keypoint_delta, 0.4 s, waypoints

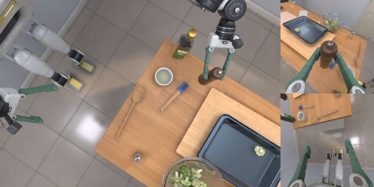R -337 704 19, 42 91 6, -48 27 -84, 124. L 296 777 136, -5 58 -82, -100 0 6, 44. Camera 1019, 0 100 8, 100 0 0

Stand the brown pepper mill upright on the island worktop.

R500500500 L366504374573500489550499524
